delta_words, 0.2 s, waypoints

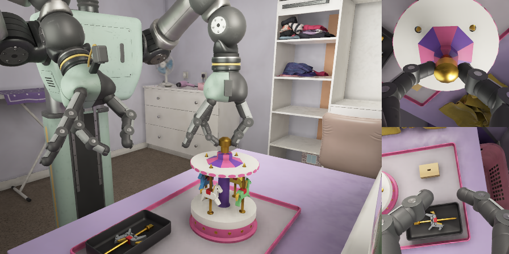R -127 130 441, 48 77 -43, -68 1 -74, 26, tips 0 -23 145, 23 100 131, 0 21 147, -23 99 132. L 74 165 585, 1 100 0, 100 -1 -2, 21, tips 0 22 144, 23 -80 144, 0 -17 145, -23 -84 143. Camera 373, 0 23 97, 100 0 0

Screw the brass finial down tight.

R right 0t500500500i500503497m500500500r500504497 L left 1 down 1 tipaway 1 cw 28 close 14t500480492i500500500m500528487r500502501
